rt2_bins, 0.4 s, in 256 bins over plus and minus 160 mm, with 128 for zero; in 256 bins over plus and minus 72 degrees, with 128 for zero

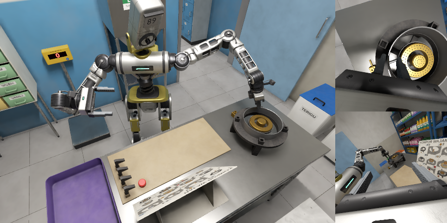R 410 -118 402, -6 99 -10, 96 3 -28, 110. L 227 673 177, 4 35 -94, 99 -11 0, 30. Base. Camera 1018 111 946, -70 2 -71, 4 100 -1

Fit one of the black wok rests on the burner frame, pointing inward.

0 128 128 128 128 128 128 0 167 80 142 130 128 101 186 128 128 128
